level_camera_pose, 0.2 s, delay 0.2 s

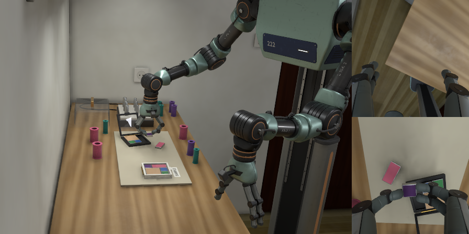R -71 658 1648, 0 100 0, -96 0 -29, 21, tips 0 -21 130, 12 17 131, -12 17 131. L 206 572 948, 0 100 0, -60 0 80, 126, tips 0 75 145, 12 -74 147, -12 -74 147. Base. Camera 717, 2 33 95, 100 -7 0
R482665662500600500404500471021t500500500i500500500m500500500 L552643487500600500440500580126t500500500i500500500m500500500 B500500500

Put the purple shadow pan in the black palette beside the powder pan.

R471668678500600500411500455007t500505497i500495498m500495498
